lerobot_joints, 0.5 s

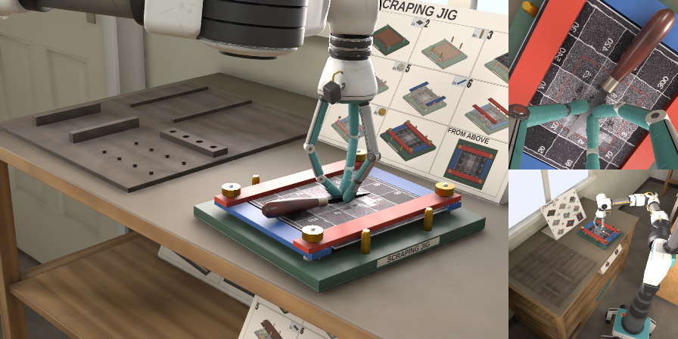R joints 73 81 -79 106 86 -85 -44, 472 -517 51, -3 1 -100, 34 94 0, 4, tips 0 -13 199, 2 4 198, -8 4 198. Torso joints 374. Base. Camera -530 -983 508, 80 49 -36, 52 -85 0
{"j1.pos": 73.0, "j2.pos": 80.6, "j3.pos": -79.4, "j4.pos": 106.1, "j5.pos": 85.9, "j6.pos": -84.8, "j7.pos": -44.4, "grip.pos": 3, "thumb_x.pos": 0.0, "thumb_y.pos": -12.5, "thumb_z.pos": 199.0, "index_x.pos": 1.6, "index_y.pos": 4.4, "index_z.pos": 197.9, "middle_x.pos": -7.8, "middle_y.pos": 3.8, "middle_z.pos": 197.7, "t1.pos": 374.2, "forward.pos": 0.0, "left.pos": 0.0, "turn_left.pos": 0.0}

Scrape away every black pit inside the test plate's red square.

{"j1.pos": 73.5, "j2.pos": 82.6, "j3.pos": -80.6, "j4.pos": 105.6, "j5.pos": 86.8, "j6.pos": -83.6, "j7.pos": -37.8, "grip.pos": 0, "thumb_x.pos": 0.0, "thumb_y.pos": -6.0, "thumb_z.pos": 197.6, "index_x.pos": -2.6, "index_y.pos": -1.4, "index_z.pos": 195.9, "middle_x.pos": -2.2, "middle_y.pos": 1.7, "middle_z.pos": 196.6, "t1.pos": 374.4, "forward.pos": -0.1, "left.pos": 0.6, "turn_left.pos": -0.1}
